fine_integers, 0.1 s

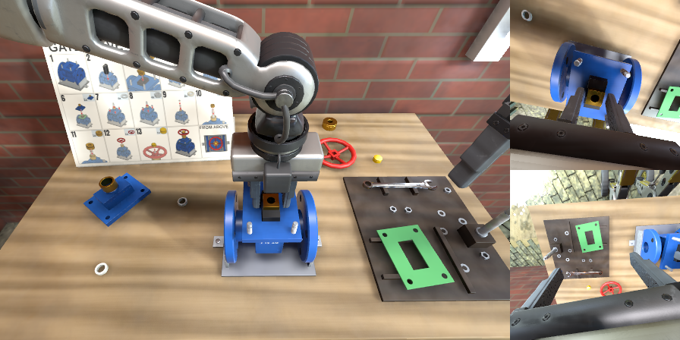R 300 -285 274, 0 0 -100, -18 98 0, 110. L 342 -26 152, 0 0 -100, 1 -100 0, 37. Base. Head 0 49. Camera 118 0 476, 66 0 -75, 0 -100 0
30006,-28502,27423,-2784,31289,0,11000,34220,-2586,15155,-31381,-177,-79,3694,0,0,0,1,8492

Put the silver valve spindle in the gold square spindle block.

30108,-28902,27176,-2648,31300,-1,11000,34228,-2490,15713,-31372,-186,-63,3694,3,0,0,-3,8491
